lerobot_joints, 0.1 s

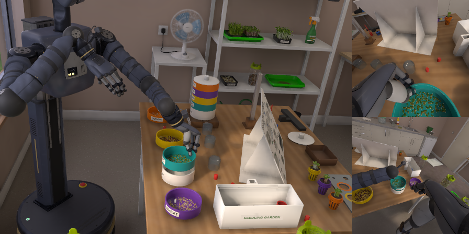R joints 81 44 -45 130 75 -101 82, 441 -112 357, 0 34 -94, 100 0 0, 96, tips 15 -12 123, 21 106 124, 4 106 125, -13 107 122, -28 104 102. L joints 63 3 -56 58 13 -91 114, 718 64 93, 30 -25 -92, -42 -90 11, 0, tips 15 -40 124, 21 -52 126, 4 -51 124, -12 -47 121, -27 -49 110. Torso joints 681. Base. Camera 1332 -1065 885, -48 76 -44, 82 56 8
{"right_j1.pos": 81.2, "right_j2.pos": 44.4, "right_j3.pos": -44.6, "right_j4.pos": 129.8, "right_j5.pos": 74.6, "right_j6.pos": -100.7, "right_j7.pos": 81.5, "right_grip.pos": 100, "right_thumb_x.pos": 15.0, "right_thumb_y.pos": -12.0, "right_thumb_z.pos": 123.1, "right_index_x.pos": 21.1, "right_index_y.pos": 105.7, "right_index_z.pos": 124.2, "right_middle_x.pos": 4.0, "right_middle_y.pos": 106.2, "right_middle_z.pos": 125.3, "right_ring_x.pos": -12.5, "right_ring_y.pos": 106.7, "right_ring_z.pos": 121.6, "right_little_x.pos": -28.1, "right_little_y.pos": 104.4, "right_little_z.pos": 102.2, "left_j1.pos": 62.6, "left_j2.pos": 2.9, "left_j3.pos": -55.7, "left_j4.pos": 58.4, "left_j5.pos": 13.3, "left_j6.pos": -90.7, "left_j7.pos": 113.6, "left_grip.pos": 0, "left_thumb_x.pos": 15.2, "left_thumb_y.pos": -39.9, "left_thumb_z.pos": 123.8, "left_index_x.pos": 21.4, "left_index_y.pos": -51.9, "left_index_z.pos": 126.1, "left_middle_x.pos": 4.0, "left_middle_y.pos": -51.4, "left_middle_z.pos": 123.5, "left_ring_x.pos": -12.2, "left_ring_y.pos": -47.3, "left_ring_z.pos": 121.3, "left_little_x.pos": -27.2, "left_little_y.pos": -48.8, "left_little_z.pos": 109.5, "t1.pos": 680.9, "forward.pos": 0.0, "left.pos": 0.0, "turn_left.pos": 0.0}

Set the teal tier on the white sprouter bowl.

{"right_j1.pos": 81.2, "right_j2.pos": 44.4, "right_j3.pos": -44.6, "right_j4.pos": 129.8, "right_j5.pos": 74.6, "right_j6.pos": -100.6, "right_j7.pos": 81.5, "right_grip.pos": 100, "right_thumb_x.pos": 14.9, "right_thumb_y.pos": -11.9, "right_thumb_z.pos": 123.1, "right_index_x.pos": 21.1, "right_index_y.pos": 105.6, "right_index_z.pos": 124.3, "right_middle_x.pos": 3.9, "right_middle_y.pos": 106.2, "right_middle_z.pos": 125.3, "right_ring_x.pos": -12.6, "right_ring_y.pos": 106.7, "right_ring_z.pos": 121.6, "right_little_x.pos": -28.2, "right_little_y.pos": 104.3, "right_little_z.pos": 102.2, "left_j1.pos": 62.7, "left_j2.pos": 1.8, "left_j3.pos": -55.8, "left_j4.pos": 55.8, "left_j5.pos": 12.8, "left_j6.pos": -88.9, "left_j7.pos": 113.7, "left_grip.pos": 0, "left_thumb_x.pos": 20.8, "left_thumb_y.pos": -71.8, "left_thumb_z.pos": 106.8, "left_index_x.pos": 19.1, "left_index_y.pos": -28.8, "left_index_z.pos": 115.0, "left_middle_x.pos": 4.4, "left_middle_y.pos": -46.1, "left_middle_z.pos": 120.9, "left_ring_x.pos": -11.6, "left_ring_y.pos": -44.5, "left_ring_z.pos": 120.0, "left_little_x.pos": -27.1, "left_little_y.pos": -48.8, "left_little_z.pos": 109.5, "t1.pos": 680.9, "forward.pos": 0.0, "left.pos": 0.0, "turn_left.pos": 0.0}
